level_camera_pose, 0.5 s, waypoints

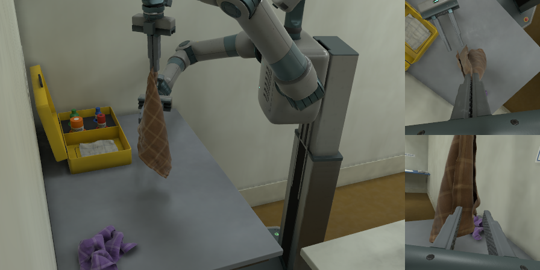R -173 773 1454, -11 4 -99, -99 0 11, 40. L -137 538 1383, 1 100 0, 95 -1 -31, 2. Base. Camera 1045, 2 49 87, 100 -4 0
R457693613489504401401500511040 L466634596501600500595499469002 B500500500

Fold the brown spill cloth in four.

R457694607 L466634596501600500595499469003
